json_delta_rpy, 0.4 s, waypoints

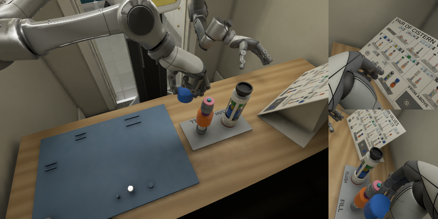R 536 -29 242, 0 -1 -100, 45 89 -1, 40, tips 14 21 134, 26 78 136, 7 77 136, -11 47 60. L 399 361 133, 89 -6 -46, -7 -100 0, 104, tips 9 10 133, 25 -112 135, 6 -113 135, -11 -113 131. Base. Camera 845 -191 600, -59 18 -79, 33 94 -3

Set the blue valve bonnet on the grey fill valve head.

{"right": {"position": {"x": 21.0, "y": 63.2, "z": 24.4}, "rotation": {"roll": 0.2, "pitch": 0.3, "yaw": 22.9}, "grip": 0.25, "thumb": {"thumb_x": 0.6, "thumb_y": 14.5, "thumb_z": -2.9}, "index": {"index_x": -0.9, "index_y": -7.1, "index_z": -1.3}, "middle": {"middle_x": -0.1, "middle_y": -7.0, "middle_z": -2.0}, "ring": {"ring_x": 0.0, "ring_y": 0.1, "ring_z": 0.0}}, "left": {"position": {"x": 0.1, "y": 0.7, "z": -0.3}, "rotation": {"roll": -0.4, "pitch": -0.2, "yaw": -0.8}, "index": {"index_x": 0.1, "index_y": 0.0, "index_z": 0.0}, "middle": {"middle_x": 0.0, "middle_y": 0.1, "middle_z": 0.0}}, "base": {"forward": 0.1, "left": 0.1, "turn_left": -0.1}}
